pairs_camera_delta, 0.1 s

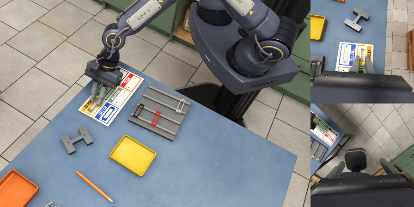R -71 -454 936, -11 56 82, -32 -80 50, 110. L -196 -15 936, -33 83 45, -88 -45 19, 16. Camera 811, 11 -56 -82

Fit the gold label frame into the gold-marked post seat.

R: position x=+0 y=+0 z=+0 rotation rx=+0.0 ry=+0.0 rz=+0.0 | L: position x=+0 y=+1 z=+0 grip=-3
